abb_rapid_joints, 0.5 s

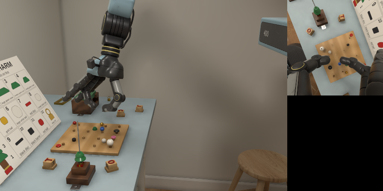R joints 19 49 2 114 59 21 -46, 665 -99 924, 19 29 -94, 88 -47 3, 26, tips 0 -26 158, 30 123 159, 0 23 160, -30 122 159. Torso joints 680. Base. Camera 482 778 1261, 4 -95 -31, -100 -4 0
MoveAbsJ [19.5,49.3,2.0,113.9,58.7,21.2,-46.4], vmax, fine, tool0;
g_MoveTo 25.8;
Set_thumb [0.0,-25.9,157.6];
Set_index [30.3,123.0,158.6];
Set_middle [0.0,23.2,160.0];
Set_ring [-30.3,122.1,159.3];
Set_torso [679.8];
Set_base [0.0,0.0,0.0];

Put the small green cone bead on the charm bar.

MoveAbsJ [25.9,52.1,5.5,113.8,73.6,12.7,-44.6], vmax, fine, tool0;
g_MoveTo 26.1;
Set_thumb [0.0,-26.1,157.4];
Set_index [30.3,125.7,155.9];
Set_middle [0.0,23.5,160.1];
Set_ring [-30.3,125.0,156.6];
